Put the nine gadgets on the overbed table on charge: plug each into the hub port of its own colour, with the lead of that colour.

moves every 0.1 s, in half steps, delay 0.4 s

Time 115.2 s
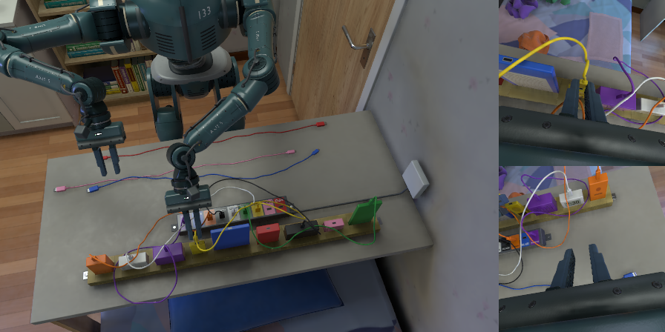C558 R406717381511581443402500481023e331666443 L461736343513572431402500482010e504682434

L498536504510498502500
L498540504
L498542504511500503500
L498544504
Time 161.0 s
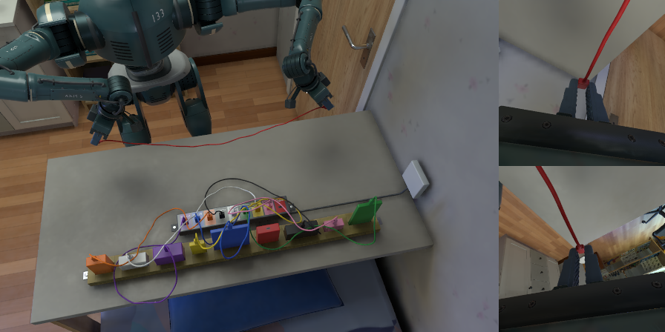C558 R384726415448584488493482402010e344653405 L558727449553584508459518589014e543677518

R548454422483520478500e508490503 L503454414477480516500
R549468415484520477500e517498498 L503466408475480514500
R552480412484518477500e523504493 L503482405477480513500
R554490411483518478500e530508489 L500490402477480516500
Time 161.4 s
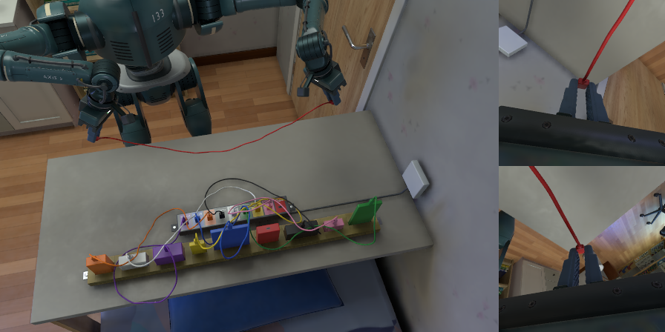C558 R392709404461591484475473407010e340644411 L558709436542591500444526579014e542671509

R558494412483520478500e536508486 L498496402477482516500
R564492415481520476500e541516482 L493496403475482514500
R570488423483518475500 L485496406477480513500
R576486431484518477500 L476496408478480515500
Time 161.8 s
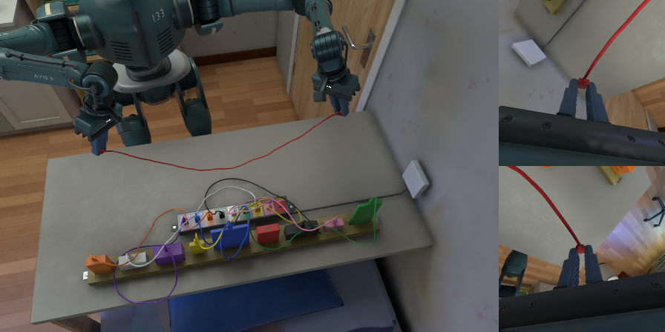C558 R403701386474594479456469416010e343643411 L559701416532594490429531563014e539667495

R585480445483520478500 L464494416477480516500
R593474459481520476500 L454494426475480514500
R598468484483518475500 L439494442475480514500
R599464502484518477500e569488516 L430498456477480516500e500502500
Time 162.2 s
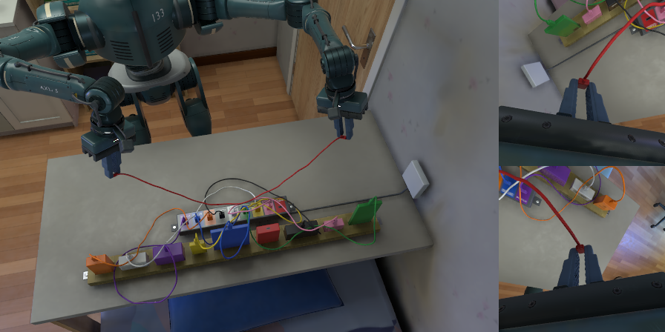C558 R416698368486594470439468427010e352646407 L557700395523595477417532547014e532666479

R600462512483520478500e572484523 L425510468477482516500e511506512
R600460515483520478500e571488527 L428526477477482516500
R597464515484518477500e568494527 L434552487477480516500
R590464513483518475500e564494529 L439572493477480516500
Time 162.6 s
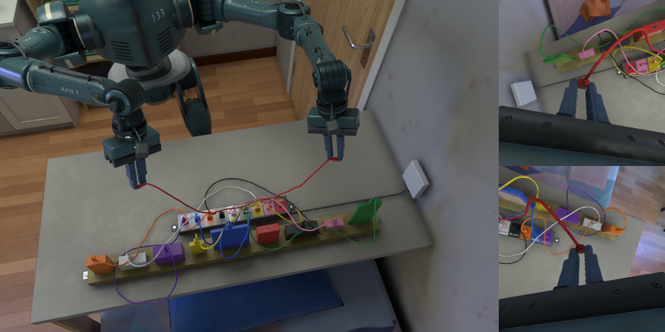C558 R435692359497592460424472441010e367647407 L547698379517592464408528528014e527667470

R579468512483520475500 L452588503477480516500
R566474510484520477500 L461596511477480516500
R556478508484518477500 L470600511478480517500
R548480508483518478500 L474602510478482517500
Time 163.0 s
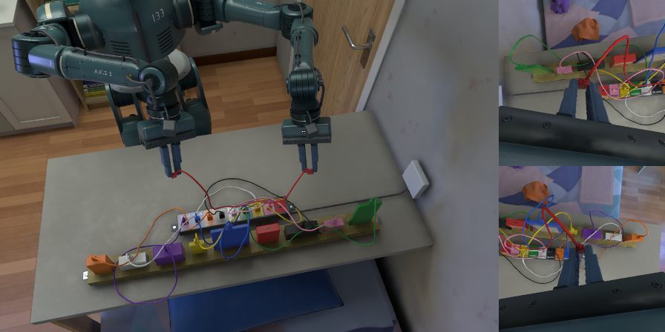C558 R457684362505586450412480456010e383644413 L532704373514586451403521509014e530670474

R538484506485516481500 L481596509481484515500e510544523
R531488504489512485500 L488588508485488511500
R523492501495506491500 L491572505491492505500
R514494501 L496558504
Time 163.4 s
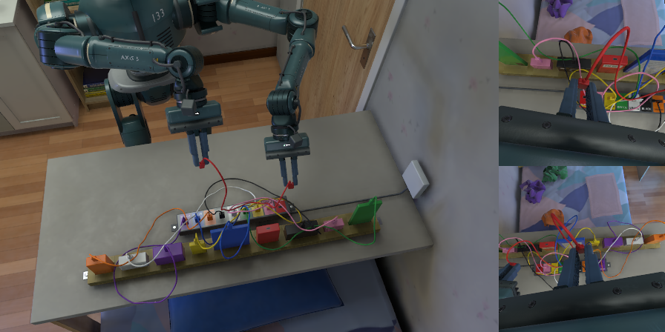C558 R472678364512578438404492472010e393644418 L523725375512578439401509492014e535681481

R508496503 L497538503
R504498502 L500522500
L500510500
L500502500
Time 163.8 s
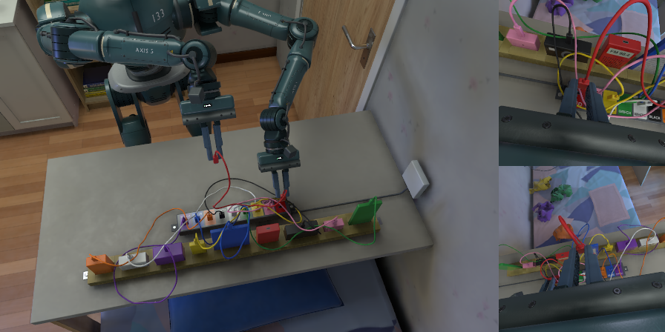C558 R479675365514571431402501481010e399644422 L519744377512572431402500482014e536691484

hold
hold
hold
hold
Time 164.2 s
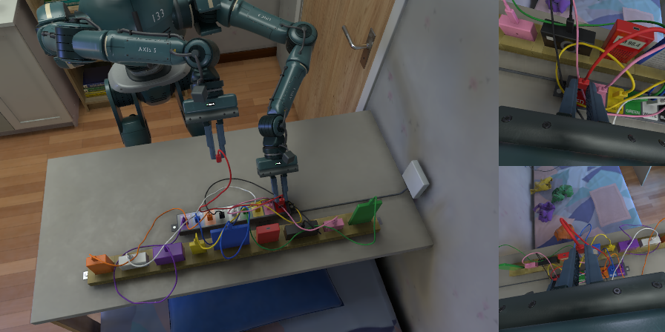C558 R480675365514571431402501481010e400645423 L519750377513571431402500482014e536693484

hold
L500506500
L500512500
L499522499
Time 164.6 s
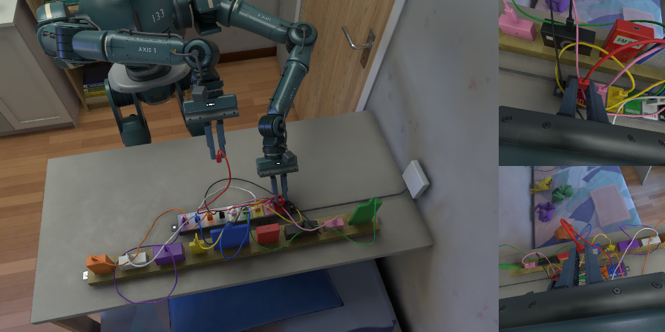C558 R480675365514571431402501481010e400645423 L519749377513572431402500482014e536693484

L500526500
L499530501501500501500
L498542504506502503500
L497550506508502503500
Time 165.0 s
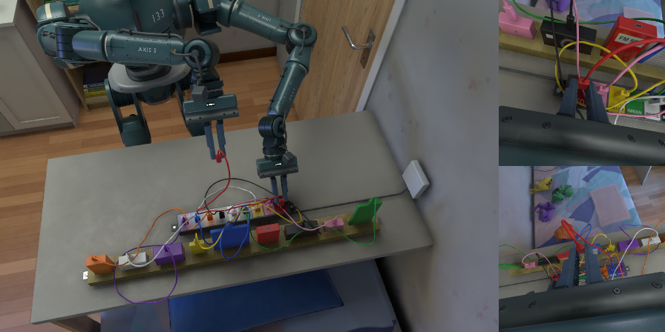C558 R480675365514571431402501481010e400645423 L519751377513572431402500481014e536694484

L494558508513502505500
L491558505
L491562505
hold
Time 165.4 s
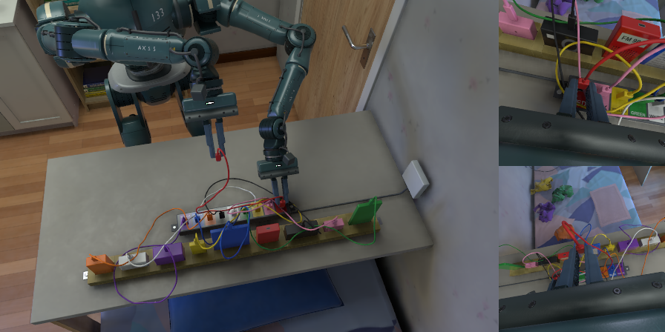C558 R480674366514571431402501481010e400645423 L520752377513570429402500481015e536696484

hold
L491536505e496494490
L491512505511502506500e500484494
L491494502507502505500
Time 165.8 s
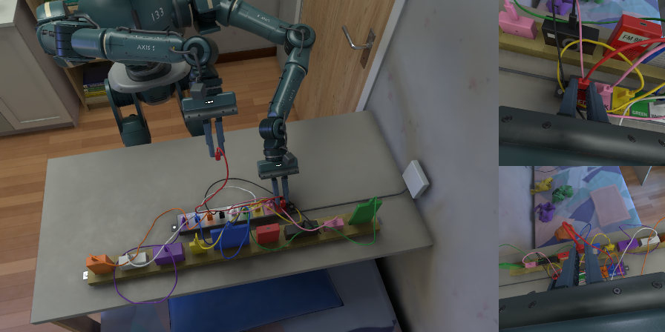C558 R479674366514571431402501481010e400645423 L520752377513569429402500481014e536696484

L493478501501502501500
L497476497
L500490500
hold
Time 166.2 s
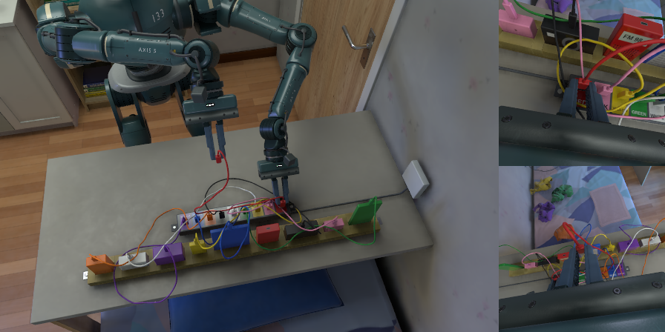C558 R480675365514572431402501481010e400645422 L520752377512571431402499482014e536694484

hold
L500506500
L500512500
L500522500
L500528500
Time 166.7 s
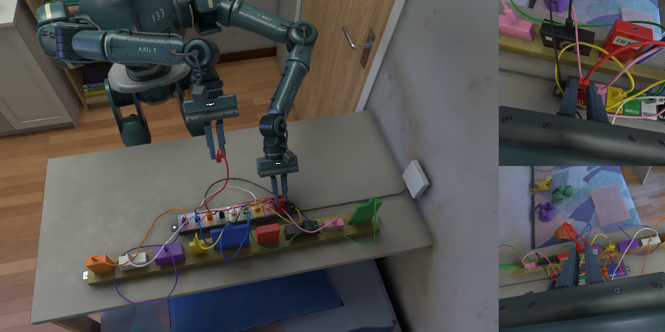C558 R480675365514571431402501481010e400645423 L519749377512571431402499482014e536693484

L500530503501498501500
L500530503
L501534504504500502500
L500536506507500502500
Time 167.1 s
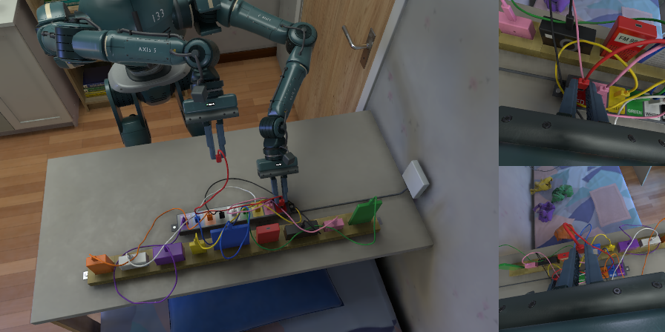C558 R480675365514571431402501481010e400645423 L519752377512571431402499482014e536694484

L500540506
L500544506
hold
hold
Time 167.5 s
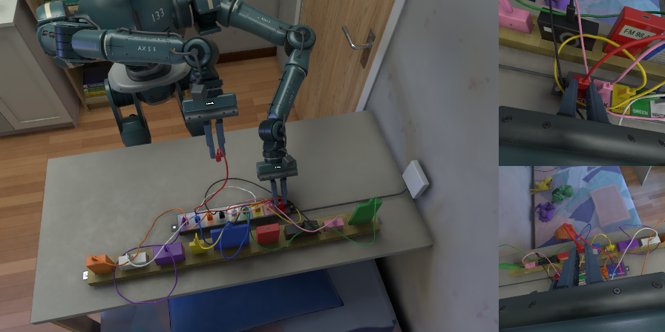C558 R480674366514571431402501481010e400645423 L519755377512570430402499482014e535696483

L500522503
L501504501511500503510
L500500500508500503509
hold
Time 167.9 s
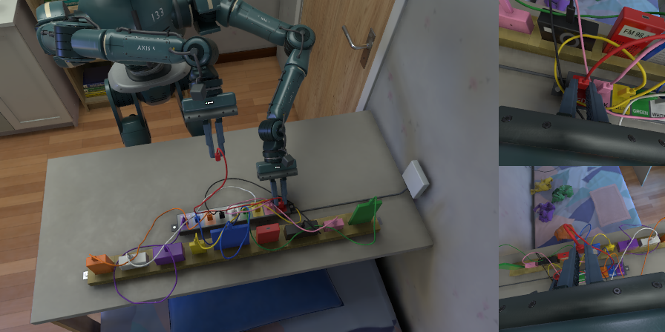C558 R479674366514571431402501481010e400645423 L519755377512570429402499482014e535697483

L499496501
hold
hold
L500500503
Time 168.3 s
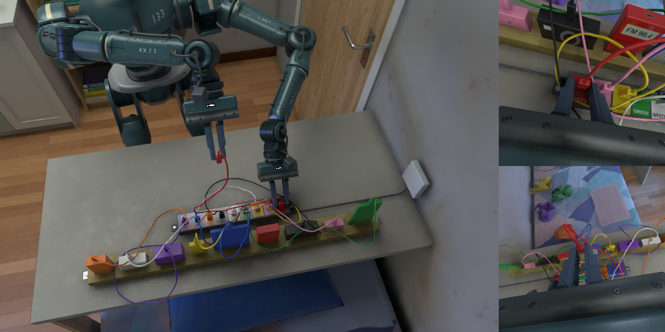C558 R480675365514571431402501481010e400645423 L519755377511573432402498482023e535696483

R490502501 L499492511
R477506502 L496482522
R457508504e450474483 L495458537e517474533
R440512506e433470480 L496436549e520464546
R432514505e426474478 L497424554e522466551
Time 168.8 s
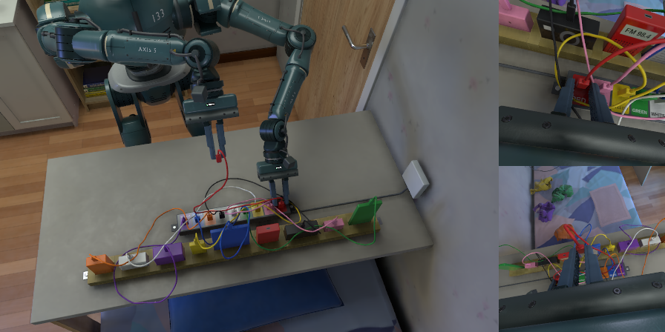C558 R480675365514571431402501481010e400645423 L519755377511573433402498482023e535695483

R430516504e427480482 L498422548e516468548
R430516504 L501418540
R432514505 L502418538
R440512506 L503424533
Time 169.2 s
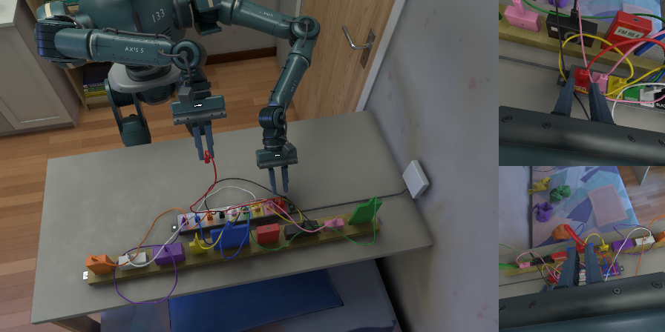C558 R471676366514571431402501481010e390640419 L518746384511573432402498482023e539691490

R449512503 L502434526
R464510503 L502454517
R477506502 L504472510
L501488504
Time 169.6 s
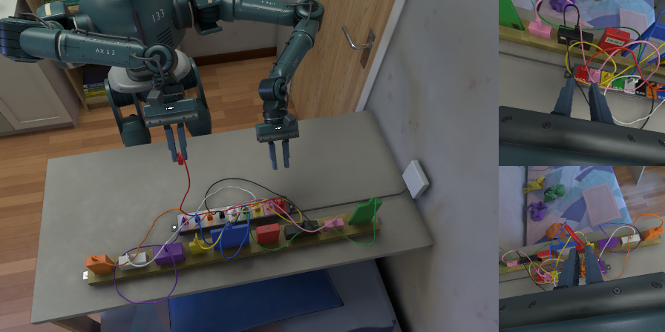C558 R456680367514571431402501481010e374637415 L518728394511573433402498482023e542684500

R497500500
hold
hold
B501503505
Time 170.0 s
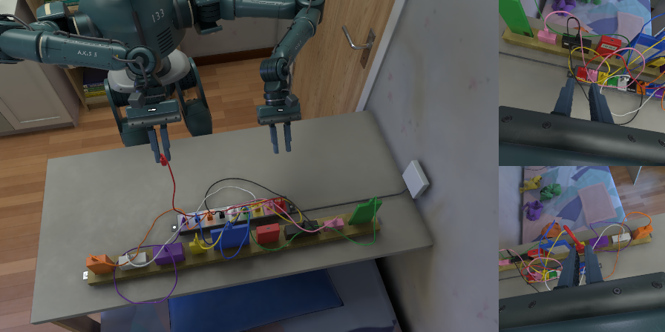C558 R448682368514571431402501481010e366636414 L519718398511573433402498482023e542681504

B502509519
B504518537
B505524549
B505525552
B504521545
